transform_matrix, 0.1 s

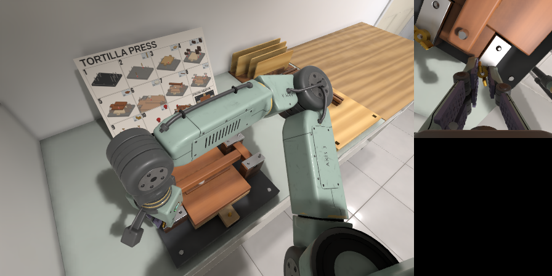R 424 260 967, 0 0 -100, -62 -79 0, 13. Base. Camera 261 218 1444, 60 -19 -78, -26 -96 3
matrix: 0.788 -0.615 -0.002 0.424 -0.615 -0.788 0.000 0.260 -0.001 0.001 -1.000 0.967; gripper: 0.013
base: 0.000 0.000 0.000

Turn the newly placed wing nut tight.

matrix: 0.777 -0.629 -0.002 0.424 -0.629 -0.777 0.000 0.260 -0.001 0.001 -1.000 0.967; gripper: 0.024
